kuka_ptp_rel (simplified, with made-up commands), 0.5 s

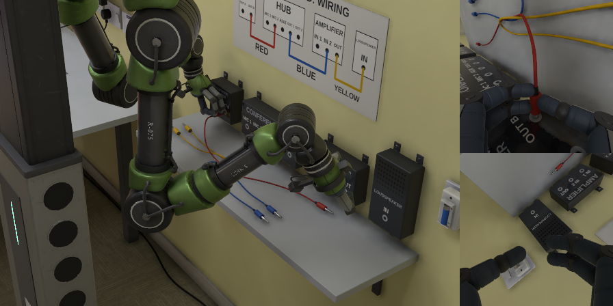R joints 42 -12 142 0 -98 -92, 409 -393 259, 72 22 -66, 23 82 53, 23, tips 0 -21 129, 12 19 131, -12 19 131. L joints 25 19 77 8 -90 -113, 569 327 74, 14 -71 -69, 8 71 -70, 3, tips 0 9 125, 12 -10 129, -12 -12 130. Torso joints 682. Base. Camera -520 -1276 1070, 50 71 -50, 82 -57 1

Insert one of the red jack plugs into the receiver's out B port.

R: GRIP(23.3)
L: PTP_REL {A1 -0.46, A2 1.37, A3 -2.02, A4 -0.06, A5 0.71, A6 0.36}
L: GRIP(0.0)
